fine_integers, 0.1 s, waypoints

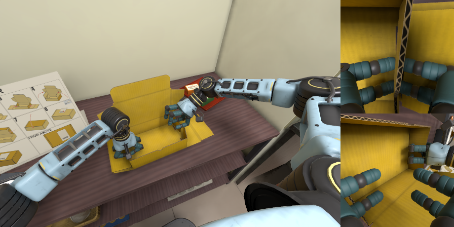R 463 -190 99, -1 78 -62, 0 62 78, 40, tips 19 -28 112, 19 28 112, -19 28 113, -19 -28 113. L 464 1 3, 0 0 -100, 1 100 0, 0, tips 19 5 106, 19 -7 106, -19 -7 106, -19 6 106. Base. Camera 121 -35 575, 61 -28 -74, -42 -91 0
46302,-18970,9909,25,-28193,-13606,3986,1857,-2814,11235,1857,2793,11219,-1857,2778,11277,-1857,-2834,11254,46357,130,325,198,31397,45,0,1850,539,10576,1857,-736,10598,-1857,-730,10588,-1857,568,10558,0,0,0

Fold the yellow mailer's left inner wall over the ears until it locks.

46451,-18981,9803,-28,-28254,-13461,4014,1857,-2821,11229,1857,2800,11210,-1857,2785,11267,-1857,-2897,11283,46279,219,-1213,180,31424,78,0,1850,137,10473,1857,54,10218,-1857,60,10165,-1857,-232,10129,14,-47,0
